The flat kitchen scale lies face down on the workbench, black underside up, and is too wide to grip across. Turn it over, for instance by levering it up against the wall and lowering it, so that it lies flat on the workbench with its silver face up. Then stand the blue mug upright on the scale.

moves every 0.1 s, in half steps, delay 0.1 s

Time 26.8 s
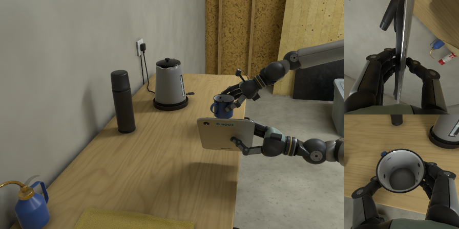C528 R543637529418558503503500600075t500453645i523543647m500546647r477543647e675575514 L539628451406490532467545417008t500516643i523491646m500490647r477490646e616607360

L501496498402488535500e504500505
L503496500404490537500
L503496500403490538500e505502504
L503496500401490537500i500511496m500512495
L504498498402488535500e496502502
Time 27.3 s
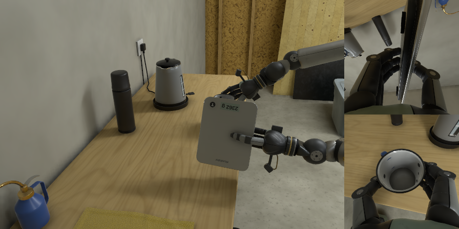C528 R543637529418558503503500600075t500453645i523543647m500546647r477543647e675575514 L539628451406489532479444420008t500517644i523492646m500491646r477491646e616607360

L501496498408490534500e505500504
L503496500420492531500
L503496500438492524500
L501498498465496514500
hold
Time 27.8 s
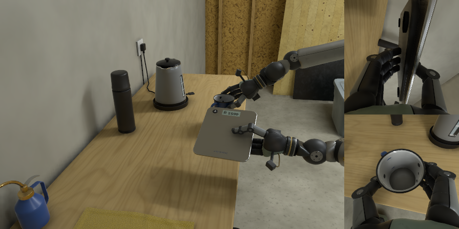C528 R543637529418558503503500600075t500453645i523543647m500546647r477543647e675575514 L539628451406489532502403475009t500518645i523492646m500491646r477491645e615607360

L504496498499500502500
hold
L504498501
L511508505497500500500
L521522513493500502500t500479491i500510496m500510496r500512495
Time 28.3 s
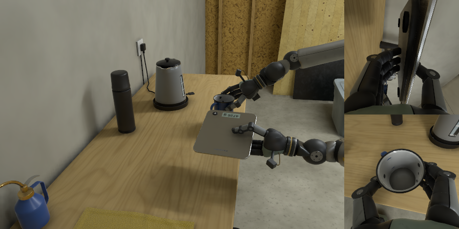C528 R543637529418558503503500600075t500453645i523543647m500546647r477543647e675575514 L539628451406490532504402480009t500518645i523492646m500492646r477492645e615607361

L535544523488502503500
L548564533482502504500
L548574533480504503500
L539572528484504501500
L524564518490502497500
